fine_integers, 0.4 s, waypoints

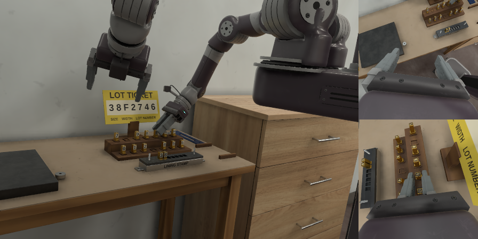R 576 -158 851, 29 65 -70, 91 -41 0, 22. L 393 297 1056, 53 -43 -73, -76 -63 -19, 94. Base. Camera -80 825 1147, 49 -85 -21, -85 -52 10
57610,-15817,85102,-21533,-14016,-8984,2184,39324,29695,105627,24851,-12830,10774,9400,0,0,0

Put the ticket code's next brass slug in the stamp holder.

57608,-15817,85129,-21539,-14014,-8984,0,39326,29700,105623,24855,-12835,10774,9400,4,0,-1
